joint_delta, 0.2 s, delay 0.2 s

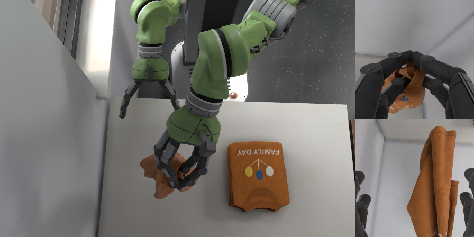R joints 18 -24 34 136 152 116 39, 468 -278 370, 78 -7 -62, 3 100 -7, 126, tips 18 -74 147, 18 74 147, -18 74 147, -18 -74 147. L joints -39 47 48 43 136 106 -89, 659 -219 580, 69 -33 -64, -14 -93 33, 0, tips 18 2 146, 18 -7 148, -18 -5 147, -18 13 146. Torso joints 802. Base. Camera 705 -216 1203, -25 1 -97, 5 100 0

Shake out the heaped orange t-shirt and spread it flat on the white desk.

R511485519482469546459489t500510500i500490500m500490500r500510500 L522538441482546428522501t501477486i500536476m500533478r500467481
